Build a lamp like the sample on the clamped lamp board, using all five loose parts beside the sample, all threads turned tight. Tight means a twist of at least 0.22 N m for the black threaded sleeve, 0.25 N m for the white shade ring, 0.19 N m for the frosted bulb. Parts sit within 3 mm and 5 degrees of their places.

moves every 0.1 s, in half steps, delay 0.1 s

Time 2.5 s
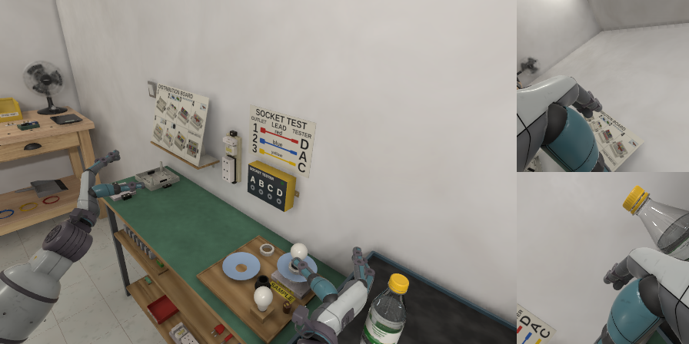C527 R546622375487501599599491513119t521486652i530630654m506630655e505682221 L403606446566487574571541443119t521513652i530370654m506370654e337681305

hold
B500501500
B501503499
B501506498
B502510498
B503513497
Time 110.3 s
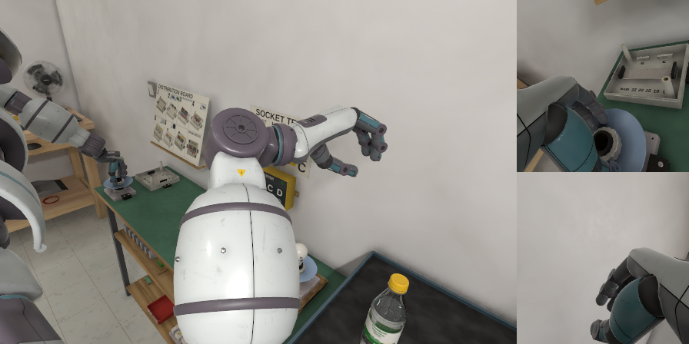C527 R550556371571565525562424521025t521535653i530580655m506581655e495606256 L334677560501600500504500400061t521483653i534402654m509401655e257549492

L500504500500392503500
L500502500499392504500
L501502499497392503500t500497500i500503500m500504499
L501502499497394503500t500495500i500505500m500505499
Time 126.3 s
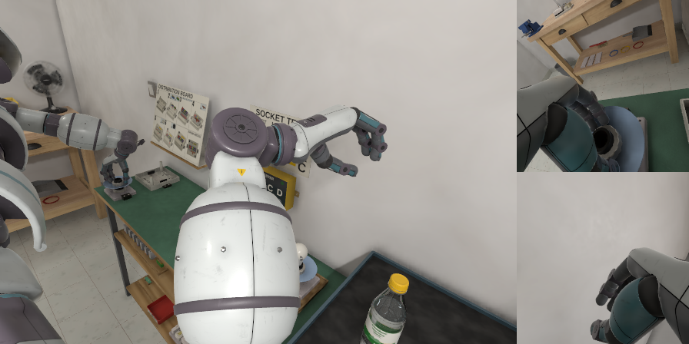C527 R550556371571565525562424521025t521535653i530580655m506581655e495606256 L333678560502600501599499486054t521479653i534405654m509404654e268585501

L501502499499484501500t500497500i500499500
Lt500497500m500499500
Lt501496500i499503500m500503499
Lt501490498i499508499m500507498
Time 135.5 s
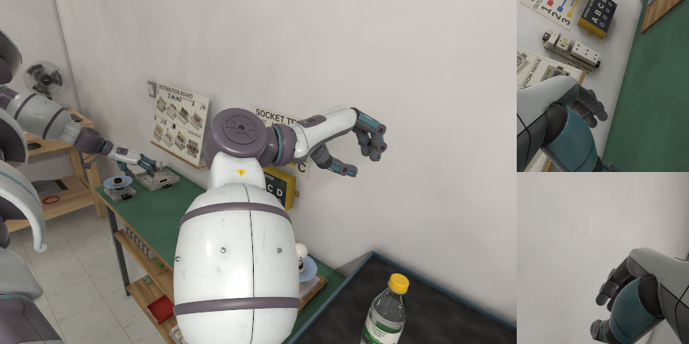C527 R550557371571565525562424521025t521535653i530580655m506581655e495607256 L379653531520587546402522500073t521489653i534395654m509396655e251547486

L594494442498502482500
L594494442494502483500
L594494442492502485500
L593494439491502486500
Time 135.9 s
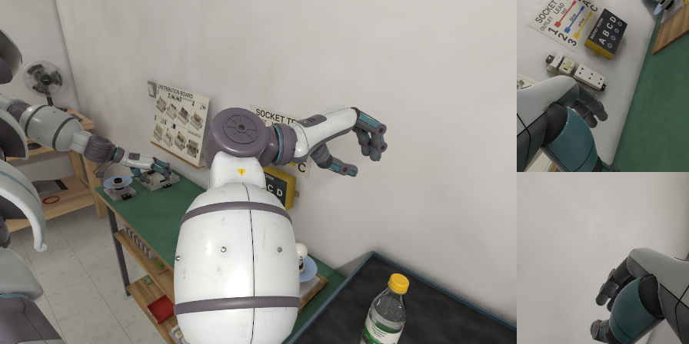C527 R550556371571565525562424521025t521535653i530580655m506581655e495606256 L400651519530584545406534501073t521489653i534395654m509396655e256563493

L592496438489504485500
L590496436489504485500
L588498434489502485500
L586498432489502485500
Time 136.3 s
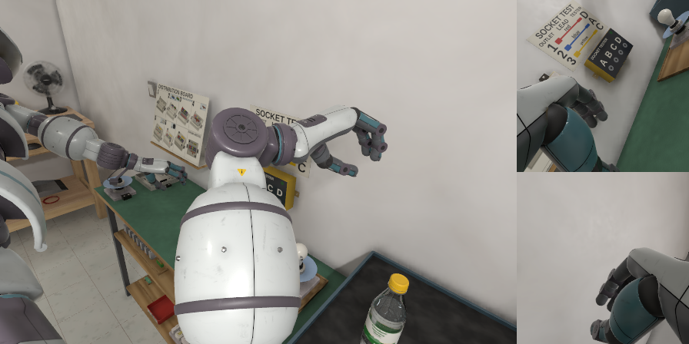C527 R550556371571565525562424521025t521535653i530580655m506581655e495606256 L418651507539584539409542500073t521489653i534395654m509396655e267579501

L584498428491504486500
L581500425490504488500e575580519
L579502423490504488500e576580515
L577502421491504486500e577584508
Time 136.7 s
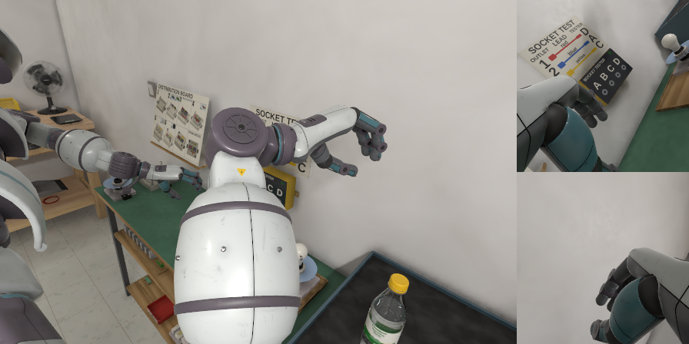C527 R550556371571565525562424521025t521535653i530580655m506581655e495606256 L439650490548582530414551497073t521489653i534395654m509396655e282598506

L574504419491504486500e578588501
L573502417491502486500e580588492
L570504415491502486500e581588485
L568506413490504488500e581586479
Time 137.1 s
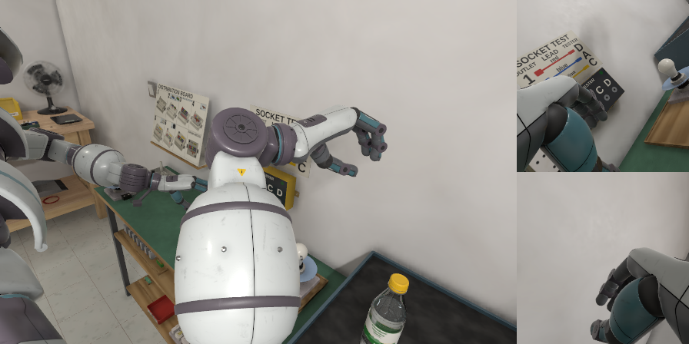C527 R550557371571565525562424521025t521535653i530580655m506581655e495606256 L456651472557579523420559495073t521489653i534395654m509396655e299616507

L567510412488504489500e582586475
L567504412488504492500e586578471
L565504411490504496500e592568467
L565506411489504501500e599558469
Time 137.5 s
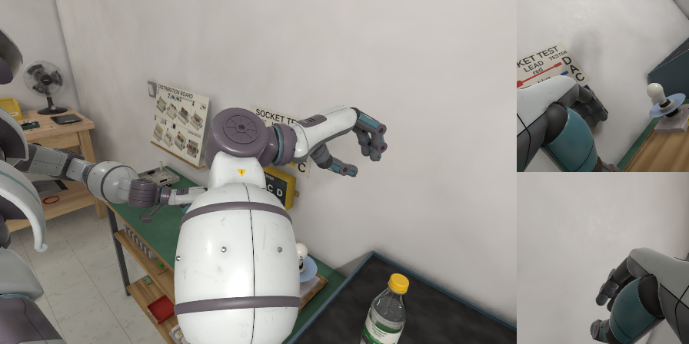C527 R550557371571565525562424521025t521535653i530580655m506581655e495606256 L471652453563576515424564492073t521489653i534395654m509396655e317634502

L565510408487504505500e605550468
L565508408489502509500e612540467
L567506409491502513500e619530465
L567510409491502519500e624520462
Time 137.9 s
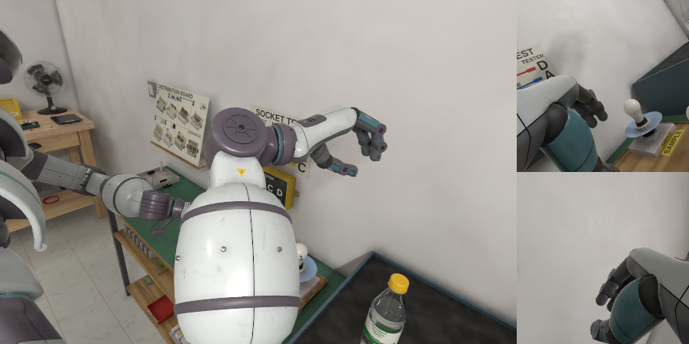C527 R550556371572565525562424521025t521535653i530580655m506581655e495606256 L485654433561579508422561488073t521489653i534395654m509396655e340645495

L568512410491502524500e631512457
L569512409493502529500e637502454
L568516410493502531500e638494447
L567518412496500534500e636486440
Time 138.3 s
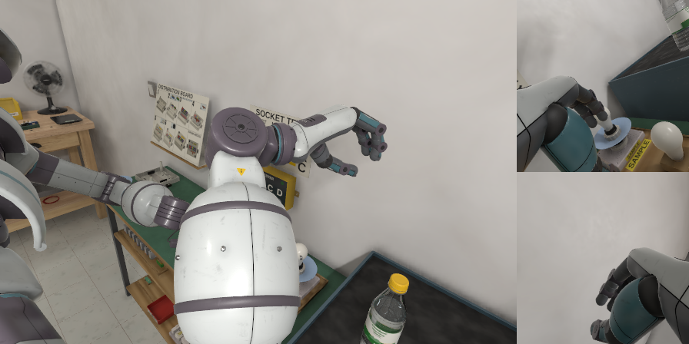C527 R550556371572565525562424521025t521535653i530580655m506581655e495606256 L499657413546589501412546486073t521489653i534395654m509396655e368648486

L559520421499500534500e620482439
R500500500500498500500 L542518439500502527500e594476453
L525512461499500518500e563472476
L512504484500500508500e531480493
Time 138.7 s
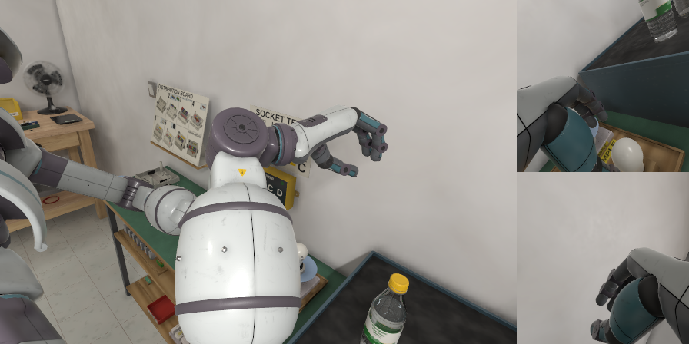C527 R551557371571566525562424521025t521535653i530580655m506581655e495606256 L511662396524597499404524486073t521489653i534395654m509396655e393644474

Le508492500
hold
hold
L500500500
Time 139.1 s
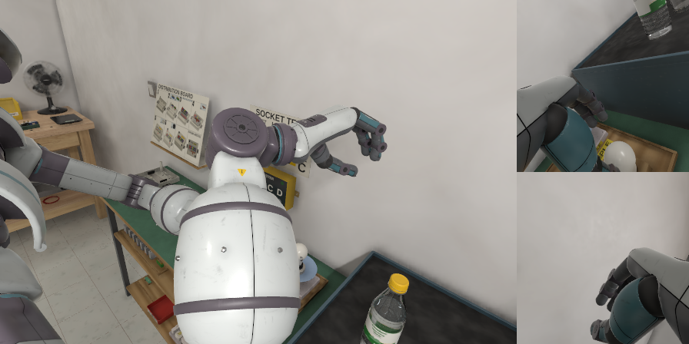C527 R550557371571565525562424521025t521535653i530580655m506581655e495606256 L512662394520598500403520486073t521489653i534395654m509396655e397642473

hold
L501500499
hold
hold
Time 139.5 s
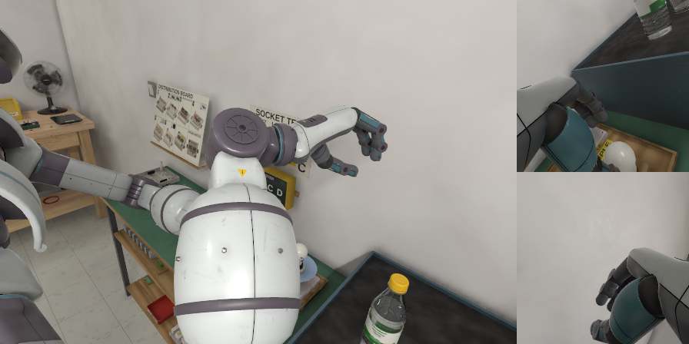C527 R550556371571565525562424521025t521535653i530580655m506581655e495606256 L512662394521598499403520486073t521489653i534395654m509396655e397642473

L500504500500500508500i500501500m500501500
L501508499501500517500t500497500i500505500m500504500
L503512497501500523500t500496500
L500516497501500525500t500496500
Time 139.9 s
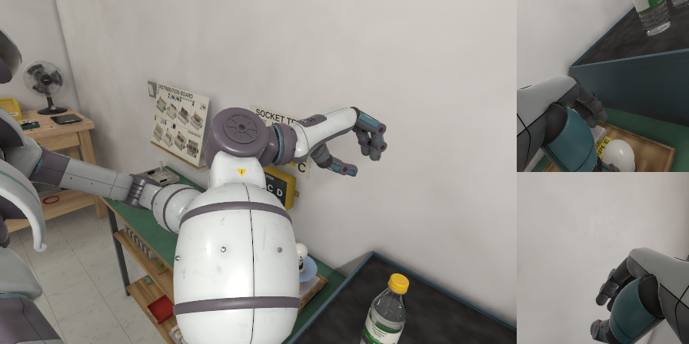C527 R550556371571565525562424521025t521535653i530580655m506581655e495606256 L512663394515599499402515486071t521488653i534397655m509397655e400641472

L500528497501500520500m500502499
L499540499501500511500t501500500m500501500
L499546501t500498500i500501500m500502500e496510496
L500538500t500499500i500500501m500499500
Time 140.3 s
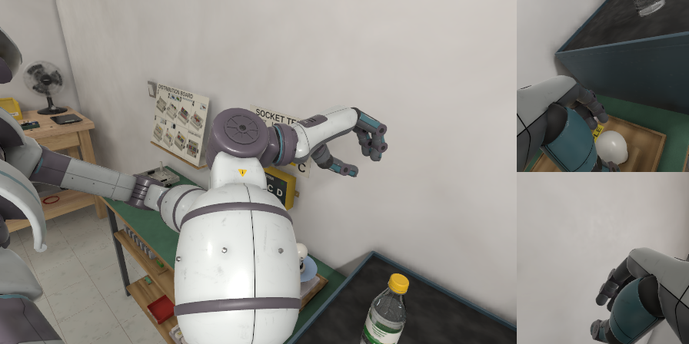C527 R550557371571565525562424521025t521535653i530580655m506581655e495606256 L511670394501600500401501486064t521485653i534400655m509400654e403640469

L500522500500500500500i500499500m500499500
Li500499500m500499500
hold
Lt500497500i500504500m500504500
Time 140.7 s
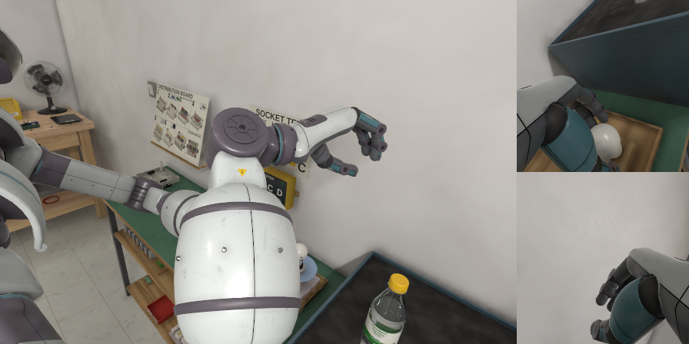C527 R550556371571565525562424521025t521535653i530580655m506581655e495606256 L511675394500600500401500486064t521484653i534400655m509400655e402641469

Lt500495500i500505500m500505500
Li500505500m500505500
Lt500496500i500505500m500505500
Lt500496500i500505500m500505500
Lt500496500i500505500m500505500
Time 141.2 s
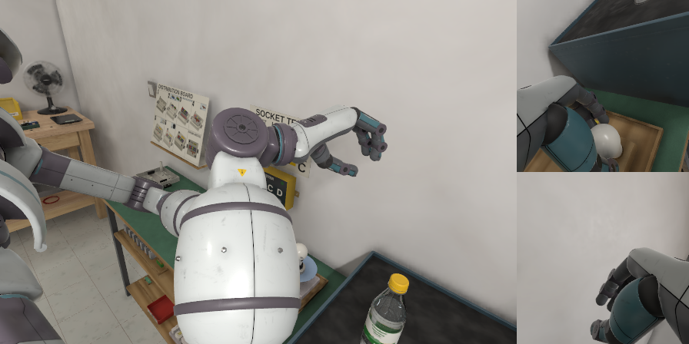C527 R550556371571565525562424521025t521535653i530580655m506581655e495606256 L511675394500600500401500486054t522479653i534405655m509405655e402641469

Lt500496500i500505500m500505500
Lt500501500i500506500m500499500
Lt500496499i500501499m500501499
Lt500490498i500503499m500504498
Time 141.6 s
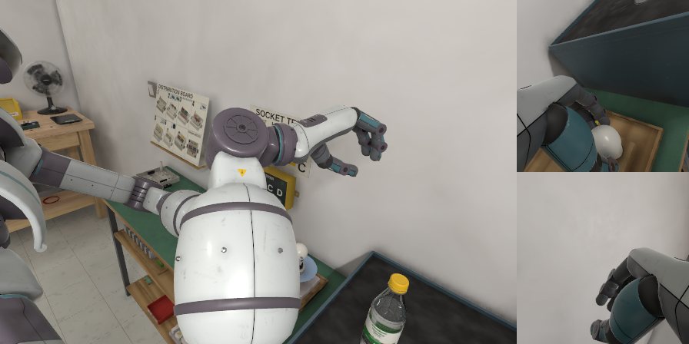C527 R550556371571565525562424521025t521535653i530580655m506581655e495606256 L511675394500600500401500486048t522478654i534410655m509409655e402641469

Lt501484497i499504499m500507498
Lt501485498i499506499
Li499507499m500508499
hold
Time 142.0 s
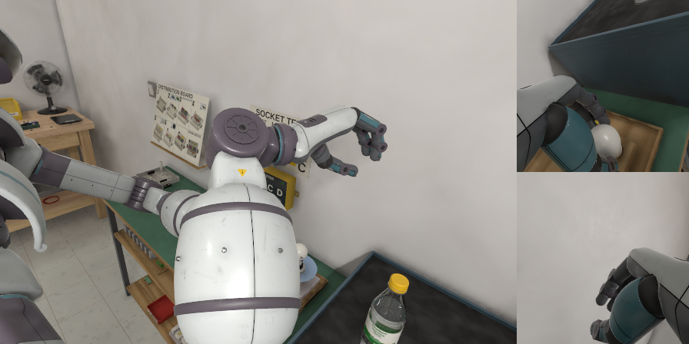C527 R550556371571565525562424521025t521535653i530580655m506581655e495606256 L511675394500600500401500486046t522476653i534410654m509409654e402641469

hold
hold
L500482500
L500462500
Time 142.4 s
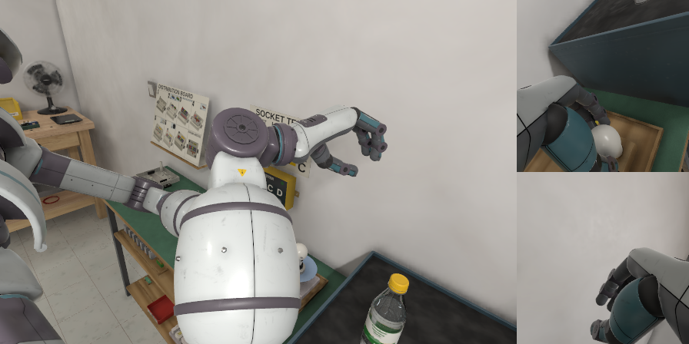C527 R550556371571565525562424521025t521535653i530580655m506581655e495606256 L511675394500600500401500486046t522476653i534411654m509410655e402641469

L499450501500498497500
L494448503498494493500
L484442512499488483500e487494520
L470440524499482475500e469502528
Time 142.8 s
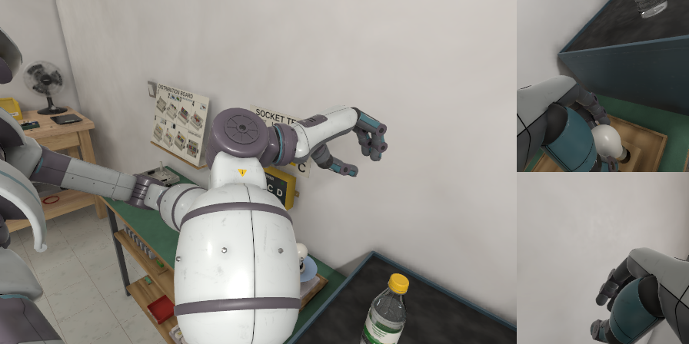C527 R550557371571565525562424521025t521535653i530580655m506581655e495606256 L511665394503600499401503484046t522476653i534411654m509410655e403639470

L455446537499480472500e449512535
L447454546499478472500e438520535
L442460555499476472500e429522536
L439466561499474472500e422524535
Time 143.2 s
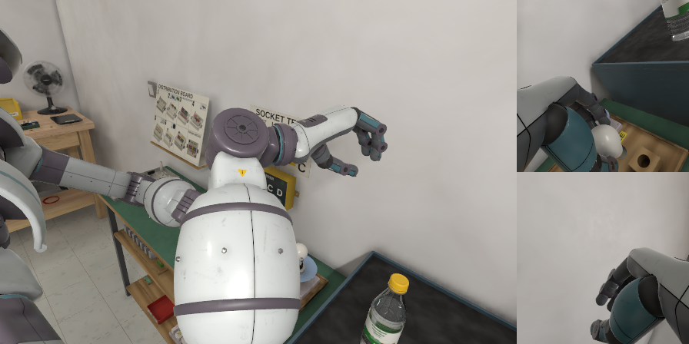C527 R550556371571565526562424521025t521535653i530580655m506581655e495606256 L503653401523597500407522470046t522476653i534411654m509410655e394641477

L437472569497474473500e417522535
L436476577499472475500e414520532
L437478584499470477500e415514531
L440480586498470482500e418510528
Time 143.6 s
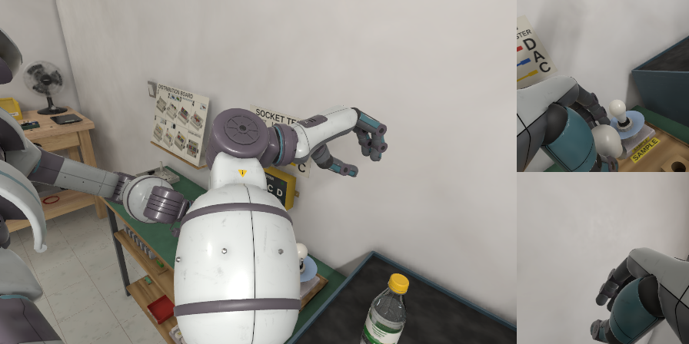C527 R550557371571565526562424521025t521535653i530580655m506581655e495606256 L492647414540592504419537455046t522477653i534411654m509410655e376646484

L445482590498470485500e422506526
L449484594498470487500e429500525
L453488596498470493500e436494526
L455488597498470496500e443490524
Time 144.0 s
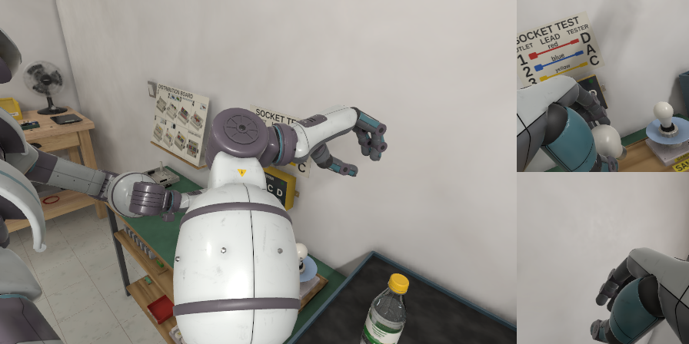C527 R550556371571565526562424521025t521535653i530580655m506581655e495606256 L479641435551585513439547436046t522477653i534411654m509410655e358647490

L456488598497470500500e450488522
L459492601496470502500e456486522
L459492601494470503500e460484520
L458494600496470504500e460482517
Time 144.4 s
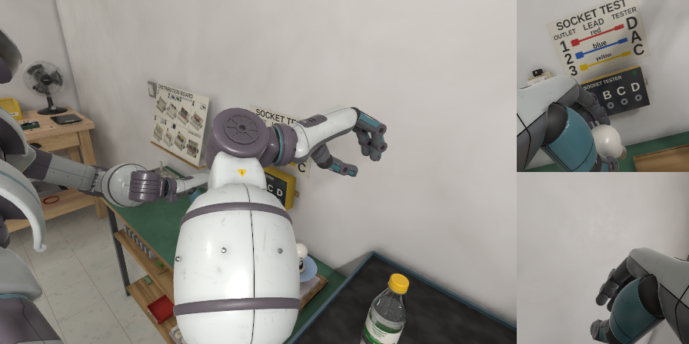C527 R550556371571565525562424521025t521535653i530580655m506581655e495606256 L469639456549584521455545423046t522477653i534411654m509410655e347644495

L456494598497468503500e460480517
L455496597497468503500e460482515
L451498596497468503500e457484515
L445496593499468501500e454482515
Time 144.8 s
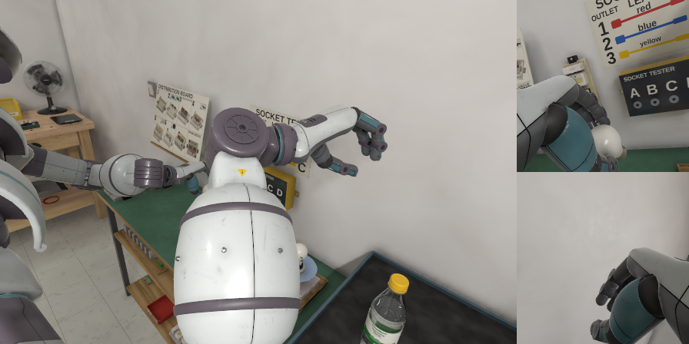C527 R550556371571565525562424521025t521535653i530580655m506581655e495606256 L459637478542586528472542413046t522477653i534411654m509410655e337640499

L439498588500470500500e450482514
L433500585500470500500e447482511
L429500581500470500500e444482508
L423500576500470500500e441480506
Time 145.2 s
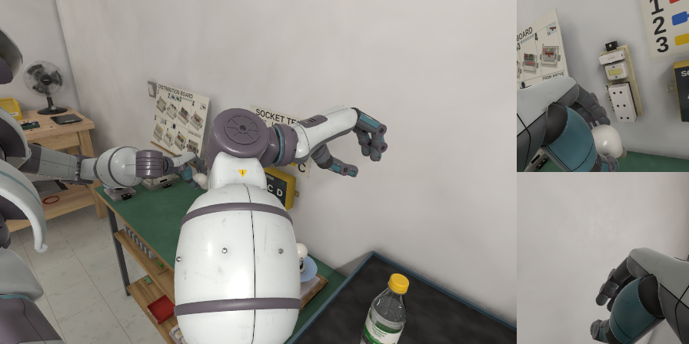C527 R550557371571565525562424522025t521535653i530580655m506581655e495606256 L446637497536587535492540409046t522477653i534411654m509410655e326636502

L417504568501470499500e436478504
L414504562501470499500e432476503
L409504558501472499500e429472500
L408504554501472499500e425468499
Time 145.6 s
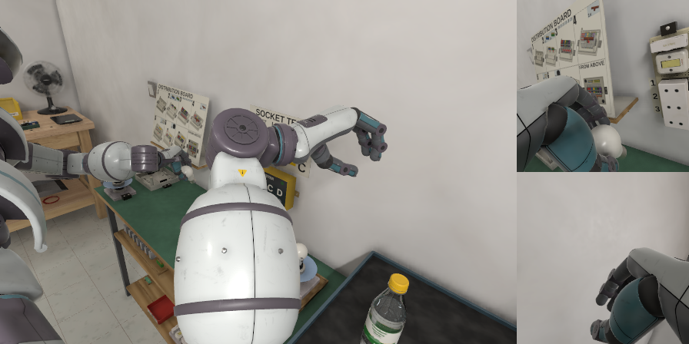C527 R550557371571565526562424521025t521535653i530580655m506581655e495606256 L428637512529586542512540409046t522477653i534411654m509410655e311631503

L405508548500474497500e425466496
L403506547499474499500e425460496
L401508543497474500500e425454496
L403506541496474502500e425446496
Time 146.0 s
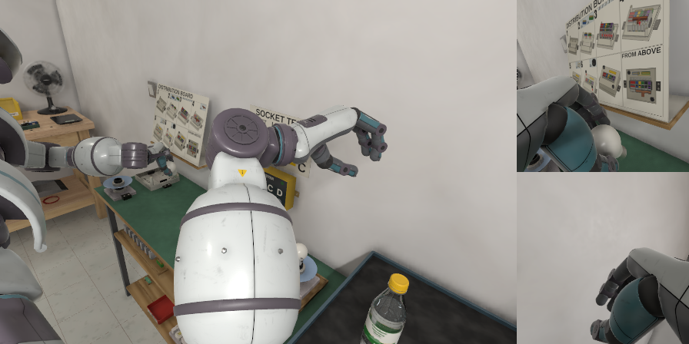C527 R550557371571565526562424521025t521535653i530580655m506581655e495606256 L410638522523585546528540413046t522477653i534411654m509410655e294623502

L401510540493476502500e425434494
L399508540492476500500e425422494
L399508540489474501500e429410495
L401510540485476502500e436392496
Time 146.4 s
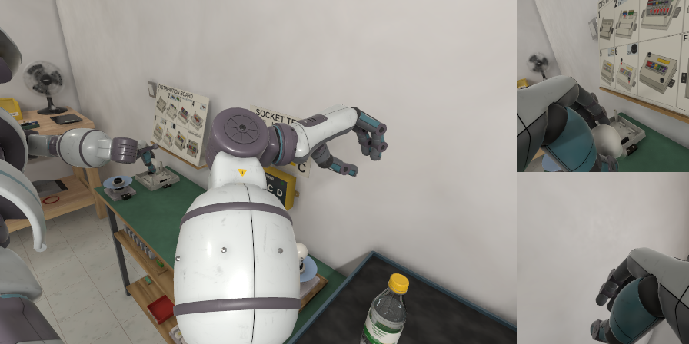C527 R550556371571565526562424521025t521535653i530580655m506581655e495606256 L386640532515587546546536418046t522477653i534411654m509410655e277608501

L404508543482476502500e445364498
L407512543480476501500
L411512544477476501500
L413514545476476503500
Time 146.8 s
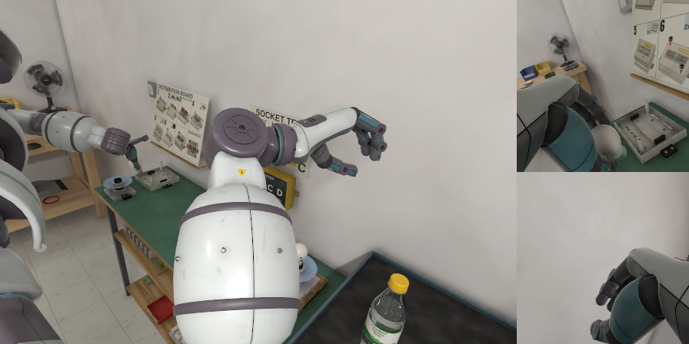C527 R550556371571565525562424521025t521535653i530580655m506581655e495606256 L364643540507592537560526424046t522477653i534411654m509410655e265580500

L416514548475476501500
R500500500 L417516552472476501500
L426520554470476500500
L433526553470478500500
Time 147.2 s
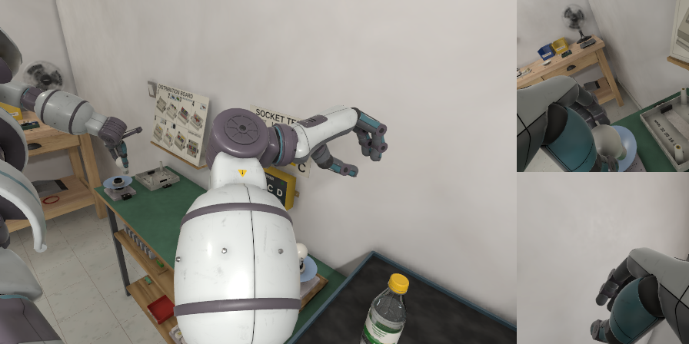C527 R550557371571565525562424521025t521535653i530580655m506581655e495606256 L346647550502598520573513432046t522477653i534411654m509410655e263552497

L448524545475482501500
L463520534482486502500
L482512519490492502500
L495504506
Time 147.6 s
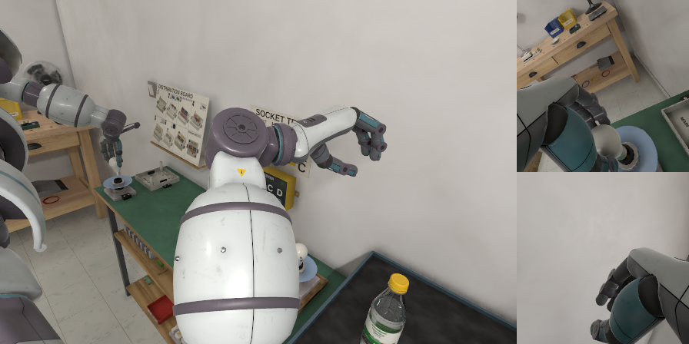C527 R550556371571565525562424521025t521535653i530580655m506581655e495606256 L334652558501600502582501442046t522477653i534411654m509410655e262550496

L500500500
hold
hold
L496510502497500497500
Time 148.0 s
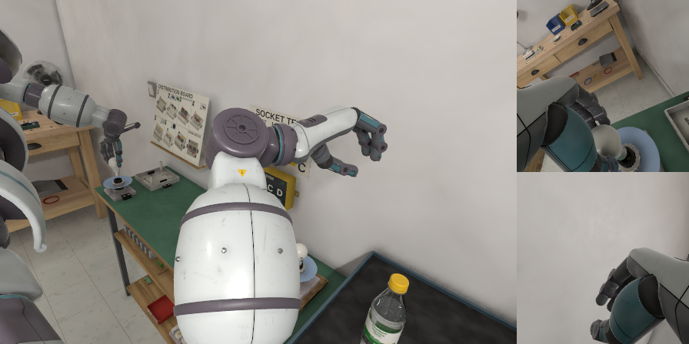C527 R550556371571565525562424521025t521535653i530580655m506581655e495606256 L333653559500600500582500443046t522477653i534411654m509410655e262551497

L493524505493500493500
L496528504494500495500
L499526501497500497500m499508497
L499524499
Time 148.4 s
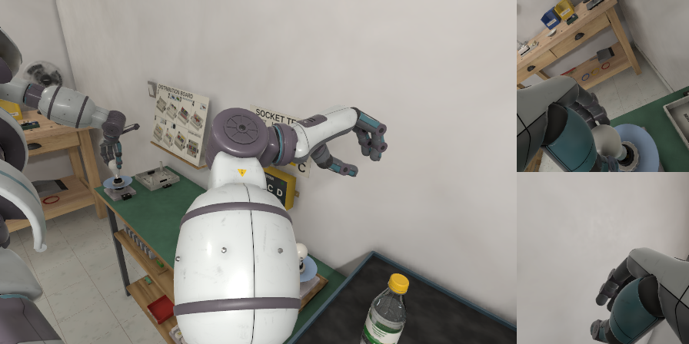C527 R550556371571565525562424521025t521535653i530580655m506581655e495606256 L333657560503600497582496443046t522477653i534411654m509410655e262552497

L499522499
L500516500
hold
hold
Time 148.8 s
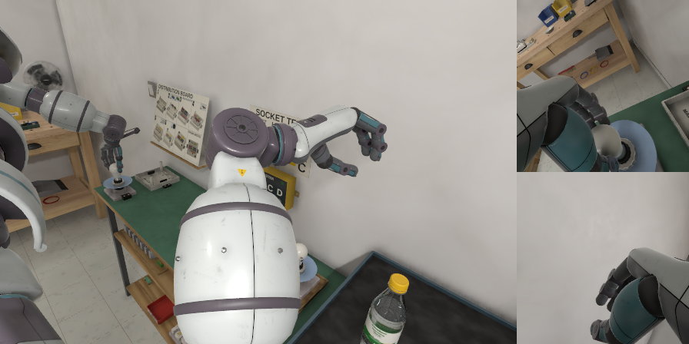C527 R550556371571565525562424521025t521535653i530580655m506581655e495606256 L333661560503600497582495443046t522477653i534411654m508410654e262555497

L501504501500546500500
L503504503500592500500
L501500499500610500500
L501500499500612500500
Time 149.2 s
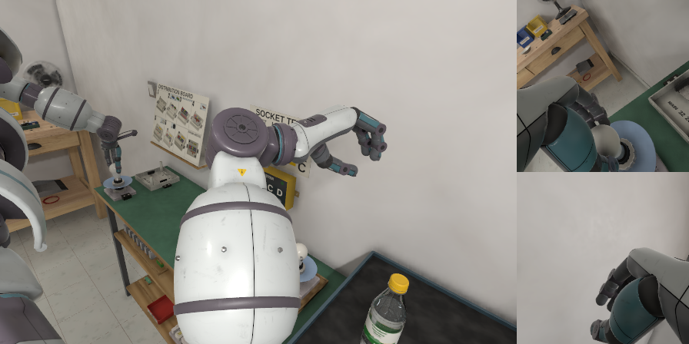C527 R550556371571565525562424521025t521535653i530580655m506581655e495606256 L333662560502600495560495420045t522477653i533412654m508411654e262544495

L503502500501612499500
L501502499500610497500e513426474
L501500499500608497500
L503500497500604497500
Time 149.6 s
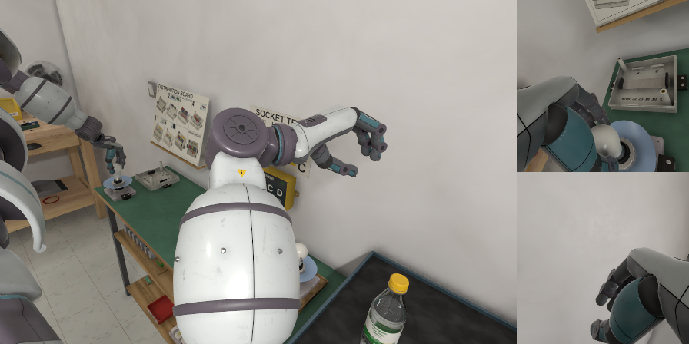C527 R550556371571565525562424521025t521535653i530580655m506581655e495606256 L333662560497600495483495402045t522476653i534412654m508410654e264525489

L501500499500596497500t499485497i500505499m501507498
L503500500500590497500
L503500497499590499500e562490533
L503500497499598499500
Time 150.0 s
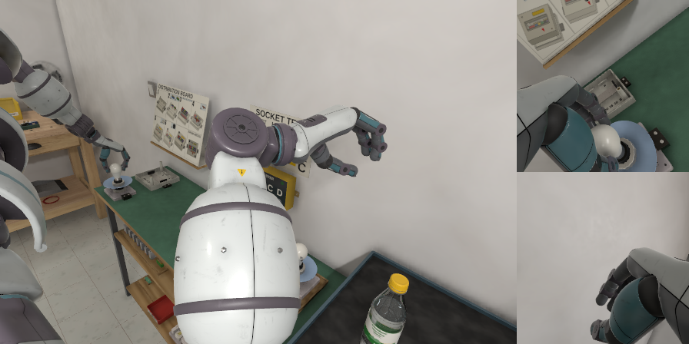C527 R550556371571565525562424521025t521535653i530580655m506581655e495606256 L333662560494600498427495432045t522477653i534412654m509410654e277514492

L503500497497606497500
L501500496496610499500
L501500496497612500500
L501500496497612500500e547544540
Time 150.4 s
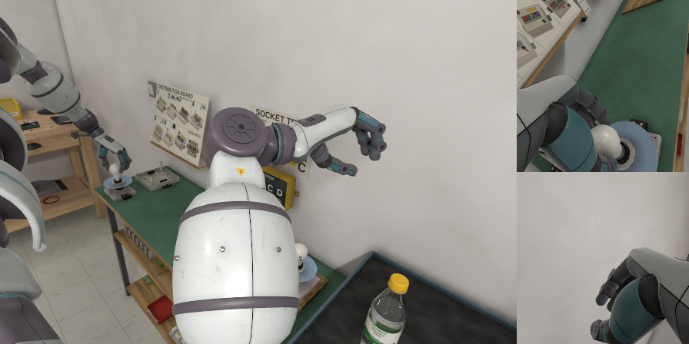C527 R550556371571565525562424521025t521535653i530580655m506581655e495606256 L333662559495600502401495509045t521477653i534412654m509410654e287519500

L501500496497610500500
L501500496499610501500
L501500496499612501500e565524532
L501500496499612501500
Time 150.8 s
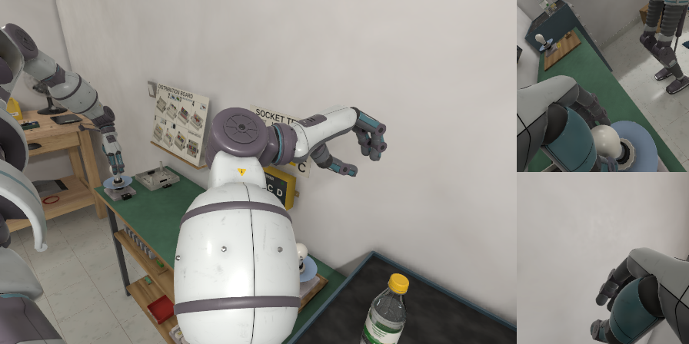C527 R550556372571565525562424521025t521535653i530580655m506581655e495606256 L333662559498600506439494579045t521477653i534413654m509411654e296527507

L501500496497610503500t501490499i499502500m500504499
L498500496497610503500t500498500i500501500m500501500e573490512
L500500497499600501500t499500500i500499500m500499500
L501498496499568501500t499500500
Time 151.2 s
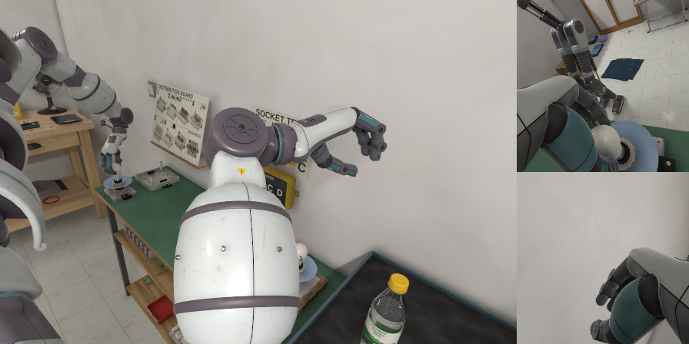C527 R550557372571565525562424521025t521535653i530580655m506581655e495606256 L333662559502600505516494599046t522478653i534413654m509411654e310527511

L501498496499534501500t498500500i500498500m500498500
Lm500498500
L500500500t499501499i500496500m500496500
Lt499505499i500490500m500492500
